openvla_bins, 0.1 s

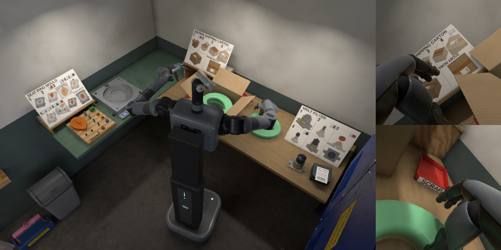R 589 -99 2233, -2 53 85, -25 -82 51, 92, tips 17 -7 123, 29 101 125, 6 101 124, -17 101 121. L -51 -409 2146, 38 27 89, -58 82 -1, 96, tips 17 13 122, 29 -106 123, 6 -107 125, -18 -107 121. Base. Camera 1694, -2 -66 -75

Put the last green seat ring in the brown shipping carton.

128 132 133 128 128 128 238 128 128 128 128 128 128 128 127 128 128 128 128 128 128 128 128 128 128 255 128 128 128 128 128 128 128 128 128 128 128 128 128 128 128
